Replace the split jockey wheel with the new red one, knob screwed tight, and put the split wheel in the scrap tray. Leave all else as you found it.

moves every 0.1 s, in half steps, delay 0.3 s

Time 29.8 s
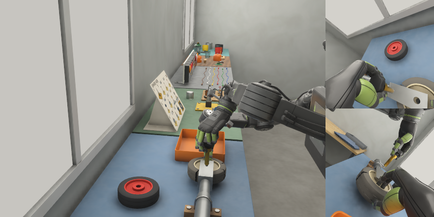C518 R548646543491586449486448415034t515528624i524577625m506577626r490541566l478539560e623626609 L541616508500600500581500558019t515472624i524438625m506437625r490457556l478458551e565556447

Rt505538481i498479494m499479492r500500497l501500497 Lt501479493i497512496
hold
Rr500500497
Rr500500497l500500498
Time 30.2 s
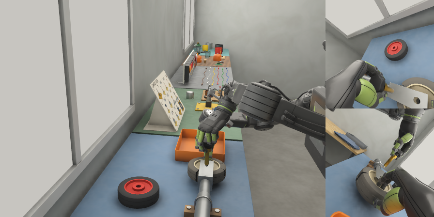C518 R547646543491586450486449415027t515531623i523574625m506574625r490540563l479539557e622626609 L541616508500600500581500558019t515472624i524438625m506437625r490457556l478458551e565556447

R502494499
R503494503r500501497l500500498
R506494507
R513494511
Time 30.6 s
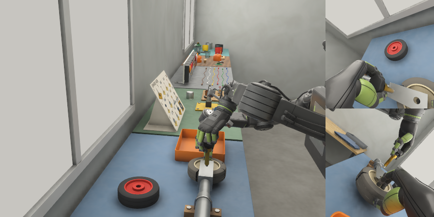C518 R547646543491586450486449415027t515532623i523573625m506574625r490540559l479539554e622626609 L541616508500600500581500558019t515472624i523438625m506437625r490457556l478458551e565556447

R525494514r500501499l500501499
R542494509
R556494501
R567494494r499501499l500501499
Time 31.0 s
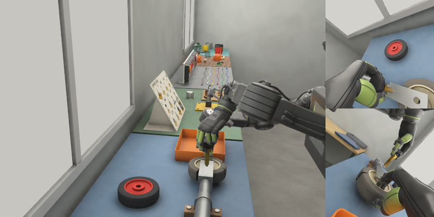C518 R549646545491586450486449415027t515532623i523573625m506574625r490541557l479539552e625626611 L541616508500600500581500558019t515472624i523438625m506437625r490457556l478458551e565556447

R570494491
R574492490498500499500e557484528
R574490490e560476529
R573486493498502501500e559472526
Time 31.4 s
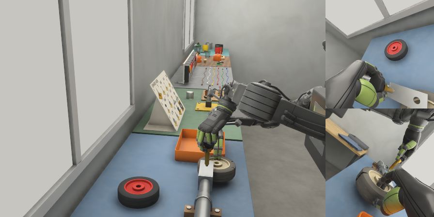C518 R561646546491586450486449415027t515531623i523573625m506573625r490542557l478541551e637625616 L541616508500600500581500558019t515472624i523438625m506437625r490457556l478458551e565556447

R564476497496504501500e559464526
R550454507496510501500
R534436518496516501500
R515436533496518499500
